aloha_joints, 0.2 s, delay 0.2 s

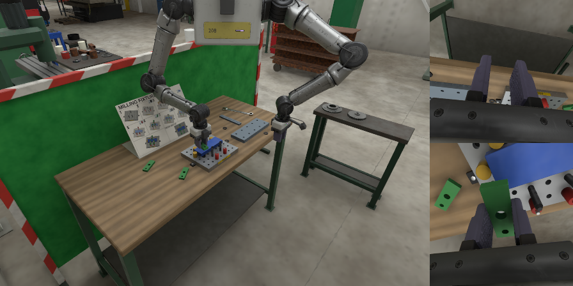R joints 5 26 -56 102 19 -83 13, 273 -113 1000, 0 1 -100, -68 73 1, 27. L joints 55 52 -124 115 33 -53 -37, 249 272 1038, 0 0 -100, 79 -62 0, 28. Torso joints 728. Base. Camera 1331 36 1739, -82 -6 -57, -7 100 -1
[0.968, 0.910, -2.163, 2.007, 0.582, -0.919, -0.652, 0.30, 0.088, 0.453, -0.985, 1.788, 0.327, -1.453, 0.228, 0.29, 0.728, 0.000, 0.000, 0.000]

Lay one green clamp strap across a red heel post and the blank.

[0.959, 0.938, -2.144, 2.011, 0.586, -0.917, -0.682, 0.30, 0.115, 0.357, -1.084, 1.748, 0.276, -1.485, 0.170, 0.01, 0.727, 0.000, 0.000, 0.000]
